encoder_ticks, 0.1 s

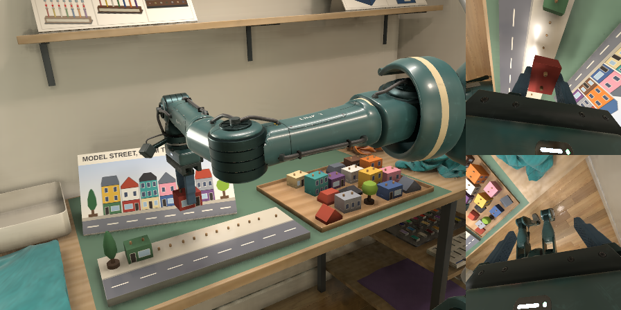R joints 136 66 -107 117 122 -98 60, 346 -262 1098, 1 12 -99, -12 -99 -12, 110. L joints 104 105 -100 92 87 -94 -85, 279 618 917, -1 0 -100, 95 30 -1, 43. Torso joints 349. Base. Camera -556 619 1290, 94 -13 -32, -16 -98 -7
3594,2799,830,3385,3436,931,2728,110,3231,3239,911,3093,3033,976,1079,43,349,0,0,2048

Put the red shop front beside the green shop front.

3594,2799,831,3384,3436,930,2727,110,3202,3247,869,3024,3036,1055,993,33,349,0,0,2048
